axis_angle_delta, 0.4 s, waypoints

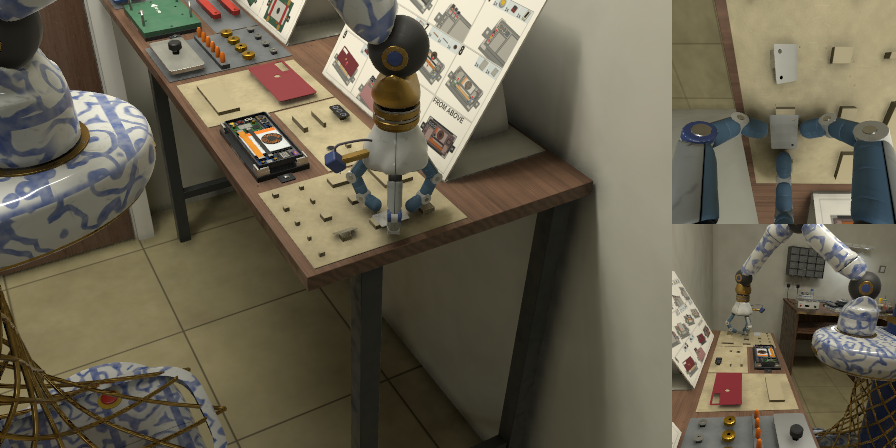R 488 -248 810, 0 -1 -100, 50 86 0, 40, tips 0 -28 132, 24 14 132, -24 14 133. Base. Camera 36 -980 1436, 36 72 -60, 89 -45 -2

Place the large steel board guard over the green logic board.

position: 0.0 0.0 -0.2; gripper: 3.3; thumb: 0.0 0.5 0.0; index: -0.4 -0.2 0.0; middle: 0.5 -0.2 0.0
base: 0.0 0.0 0.0
